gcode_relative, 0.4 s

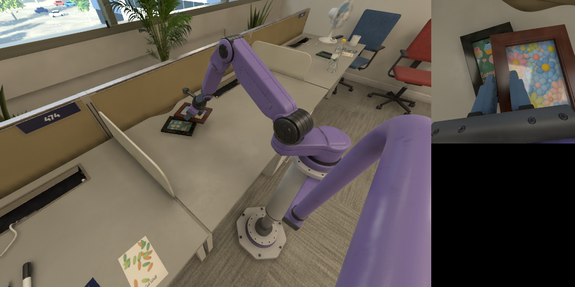R 629 46 95, 58 14 -80, 35 -93 9, 24. Camera 32 482 674, 44 -50 -75, -74 -67 0

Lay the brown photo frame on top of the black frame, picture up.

G91 G1 X20.5 Y65.7 Z-18.9 A-0.1 B0.1 C7.8 S13.9
